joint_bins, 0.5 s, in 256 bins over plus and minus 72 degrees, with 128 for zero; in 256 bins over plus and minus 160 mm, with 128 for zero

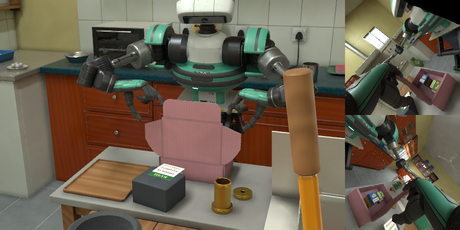R joints 85 32 -63 63 138 -88 -91, 543 -59 230, -4 54 -84, -47 74 49, 49, tips 15 3 125, 15 90 126, 6 44 74, -10 41 66, -21 40 59. L joints 76 36 -36 53 122 -112 -93, 542 222 228, -3 -54 -84, 45 75 -49, 38, tips 15 -10 125, 15 -83 126, 6 -43 74, -10 -40 66, -21 -39 60. Torso joints 222. Base. Camera 1754 434 655, -90 -31 -32, -32 95 -1

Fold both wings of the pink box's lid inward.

121 130 128 136 124 140 129 114 128 132 128 128 125 128 128 128 128 128 128 128 128 128 128 118 129 129 139 126 140 130 102 128 128 128 128 128 128 128 128 128 128 128 128 128 128 128 128 128 128 128
